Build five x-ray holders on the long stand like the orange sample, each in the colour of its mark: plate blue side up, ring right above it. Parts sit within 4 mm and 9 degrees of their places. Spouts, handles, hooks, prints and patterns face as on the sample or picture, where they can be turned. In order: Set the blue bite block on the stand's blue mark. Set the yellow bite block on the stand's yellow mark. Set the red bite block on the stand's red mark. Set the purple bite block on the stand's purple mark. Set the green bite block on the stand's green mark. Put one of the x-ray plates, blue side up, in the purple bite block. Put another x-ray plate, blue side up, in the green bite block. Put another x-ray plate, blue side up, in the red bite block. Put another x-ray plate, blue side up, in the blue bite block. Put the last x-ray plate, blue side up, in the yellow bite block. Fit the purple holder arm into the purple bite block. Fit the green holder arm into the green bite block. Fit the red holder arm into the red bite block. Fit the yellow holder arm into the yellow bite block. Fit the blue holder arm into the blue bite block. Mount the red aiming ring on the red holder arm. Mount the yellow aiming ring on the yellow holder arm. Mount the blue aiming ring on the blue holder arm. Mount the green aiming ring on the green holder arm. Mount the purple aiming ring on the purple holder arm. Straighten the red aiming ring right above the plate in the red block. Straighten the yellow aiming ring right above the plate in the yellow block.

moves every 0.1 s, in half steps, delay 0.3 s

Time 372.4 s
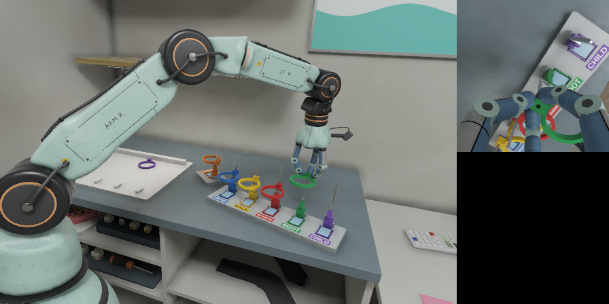C521 R565588440505599509444510418008t500494646i513508646m487507646e482513401

R498548497502500499500
R498542497
R497532499502500499500
R498522501
R499512498
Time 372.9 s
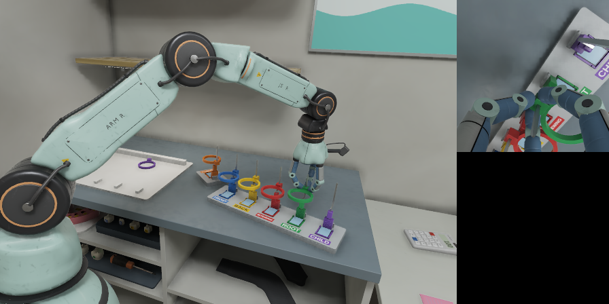C521 R564601439507599511445513418008t500494646i513507646m487507646e483514402

R499508498
hold
hold
R500504500t500502499i491498496m509498496
R500500500t500501500i499500500m501500500
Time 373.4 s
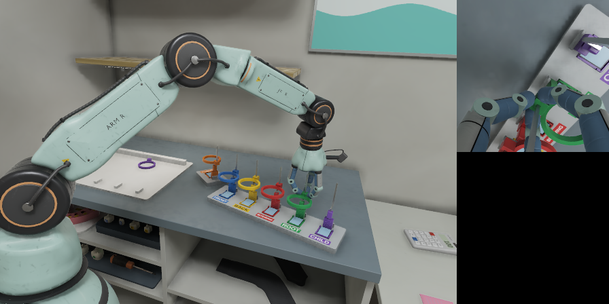C521 R564603439508599511445514418008t500494646i513507646m487507646e483514402

R500498500t500498500i502501500m498501500
Rt500496500i503502500m497502500
Rt500486500i507505500m492505500
Rt500486500i508506500m492505500
Ri504503500m496503500
Rt500496500i499499500m501500500
R500496500t500502501m503498501
